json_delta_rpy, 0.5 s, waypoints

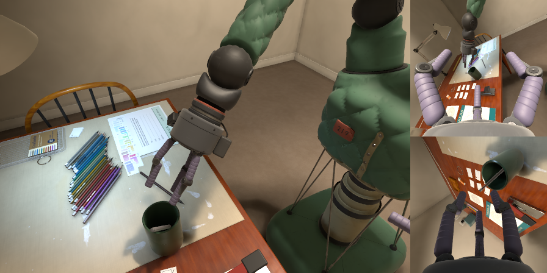R 739 27 180, 64 24 -73, -59 -46 -67, 53. L 488 249 319, 28 -96 -7, -96 -27 -10, 102. Camera 789 333 552, -30 -71 -64, -91 42 -3

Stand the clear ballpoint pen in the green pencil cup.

{"right": {"position": {"x": -29.6, "y": -10.7, "z": 53.1}, "rotation": {"roll": 0.0, "pitch": 0.5, "yaw": 0.0}, "grip": 1.00}, "left": {"position": {"x": -0.1, "y": -0.1, "z": 0.1}, "rotation": {"roll": 0.1, "pitch": -0.1, "yaw": 0.1}}}
